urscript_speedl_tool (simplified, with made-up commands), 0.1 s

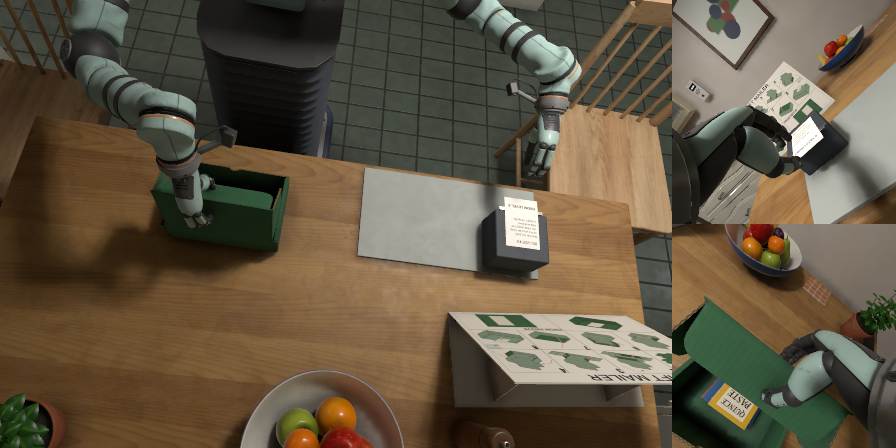R -131 789 320, 21 94 28, -12 30 -95, 43, tips 13 10 104, 18 65 105, 3 66 105. L 527 838 461, -3 88 -47, 6 47 88, 24, tips 13 -21 104, 18 -58 105, 4 -58 105. Base. Camera 977, 12 93 34, 99 -12 0

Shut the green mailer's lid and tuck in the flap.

right: speedl(in_tool([-0.006, -0.070, 0.045, -0.72, -0.08, -0.10]), a=5)
right: rq_move(181)
right: set_thumb([0.001, 0.022, 0.000])
right: set_index([0.000, -0.013, 0.000])
right: set_middle([0.000, -0.022, 0.001])
left: speedl(in_tool([0.000, 0.000, 0.000, 0.00, 0.00, 0.00]), a=5)
left: rq_move(178)
left: set_thumb([0.000, 0.000, 0.000])
left: set_index([0.000, 0.000, 0.000])
left: set_middle([0.000, 0.000, 0.000])
set_base([0.000, 0.000, 0.00])
